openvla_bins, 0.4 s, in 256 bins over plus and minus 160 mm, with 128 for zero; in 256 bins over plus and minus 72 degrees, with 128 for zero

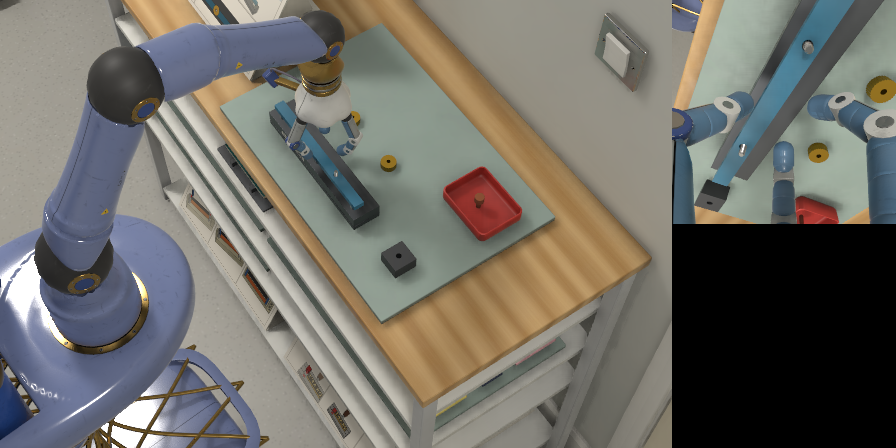R -17 -133 1807, 3 53 85, 83 -48 27, 45, tips 0 -34 147, 25 14 146, -24 14 147. Base. Camera 2412, -3 -52 -85

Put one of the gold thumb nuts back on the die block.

193 124 121 128 130 132 56 128 134 126 119 123 125 136 123 125 128 128 128
